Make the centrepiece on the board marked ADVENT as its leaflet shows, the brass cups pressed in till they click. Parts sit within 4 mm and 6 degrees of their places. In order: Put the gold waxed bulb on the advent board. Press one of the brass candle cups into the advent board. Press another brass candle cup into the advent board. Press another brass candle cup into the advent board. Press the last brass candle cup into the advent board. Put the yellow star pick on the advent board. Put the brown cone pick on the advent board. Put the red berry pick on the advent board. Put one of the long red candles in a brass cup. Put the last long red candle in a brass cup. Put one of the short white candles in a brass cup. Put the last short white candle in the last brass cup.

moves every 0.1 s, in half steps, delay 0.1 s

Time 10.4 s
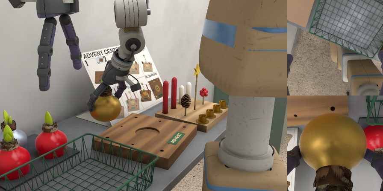C518 R470579467462587531437500422087t500445646i500548647e495481482 L463533382500600500515500599126t500575646i500426647e484446334

B487511458
B484515445
B481517436
B480518431
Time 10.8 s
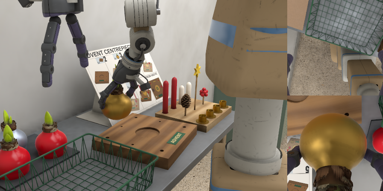C518 R483579473466587535428500431087t500445646i500548647e512481485 L465533389500600500528500596126t500575646i500426647e479446339

B481517435
B483515444
B487511458
B492507474
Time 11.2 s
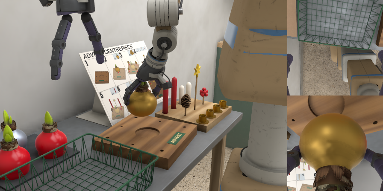C518 R501579478473587541417500445087t500445646i500548647e530481485 L469533398500600500544500590126t500575646i500426647e474446347

hold
hold
hold
hold
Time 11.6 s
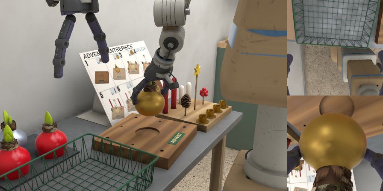C518 R504579478474587541415500447087t500445646i500548647e532481485 L469534400500600500547500588126t500575646i500426647e474446348

hold
hold
hold
hold
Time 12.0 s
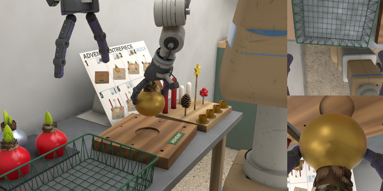C518 R504579478474587541415500447087t500445646i500548647e532481484 L470533399500600500547500588126t500575646i500426647e474446347

R500514500
R498534500
R498554500
R496562500
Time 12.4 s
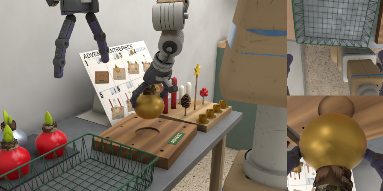C518 R503584478474587542415500447087t500445646i500548647e532487484 L470533399500600500547500588126t500575646i500426647e474446347

R498558500
R500542498
R502526498
R502516498
